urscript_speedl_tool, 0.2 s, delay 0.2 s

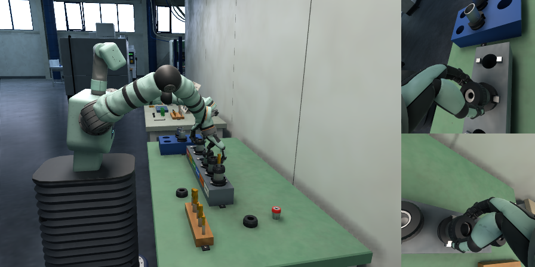R 60 433 1171, -25 96 9, 91 27 -32, 45, tips 12 9 104, 21 66 105, 6 67 105. L -1 435 1453, 22 97 -13, 84 -26 -47, 45, tips 12 -10 105, 21 -67 105, 5 -68 105. Camera 576, 0 26 97, 100 -1 0

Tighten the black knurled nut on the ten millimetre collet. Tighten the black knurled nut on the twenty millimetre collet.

speedl(in_tool([-0.003, -0.001, 0.001, 0.00, 0.55, 2.05]), a=5) # right
rq_move(161) # right
set_thumb([0.007, 0.081, -0.034]) # right
set_index([-0.004, -0.035, -0.006]) # right
set_middle([-0.002, -0.034, -0.013]) # right
speedl(in_tool([0.003, 0.000, -0.004, 0.00, -0.57, 2.05]), a=5) # left
rq_move(162) # left
set_thumb([0.006, -0.085, -0.036]) # left
set_index([-0.006, 0.048, -0.007]) # left
set_middle([0.000, 0.039, -0.015]) # left
